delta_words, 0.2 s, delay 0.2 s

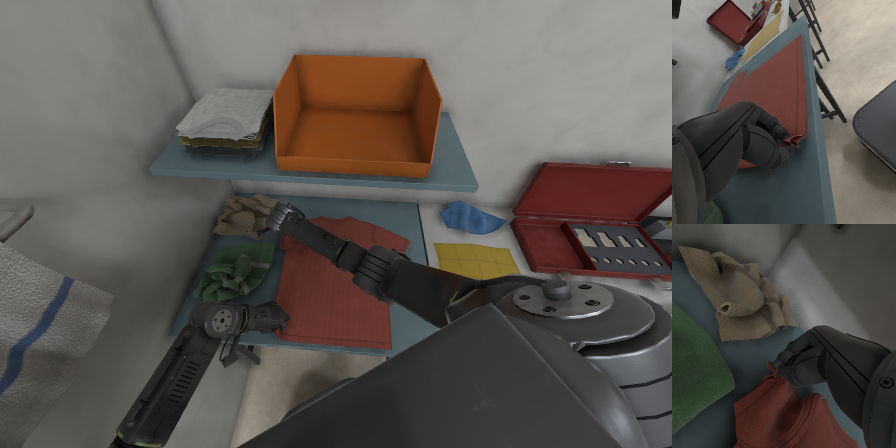R -182 649 495, -2 100 6, -32 -6 95, 0, tips 11 44 101, 19 46 105, 3 50 106, -11 41 103, -23 43 92. L -156 683 185, 0 100 0, -92 0 -40, 1, tips 13 -35 103, 17 -48 105, 4 -48 104, -11 -45 103, -23 -46 92. Base. Head -26 52. Camera 1475, 0 78 62, 100 0 0

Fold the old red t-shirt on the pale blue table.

R right 5 up 28 near 10 tipaway 3 cw 4 tipleft 7t503510495i498488495m500492496r500500500l500500500 L right 6 up 18 near 1 tipaway 4 cw 1 tipleft 4 close 1t501488495i500508497m499502499r500500500l500500500 B500500500
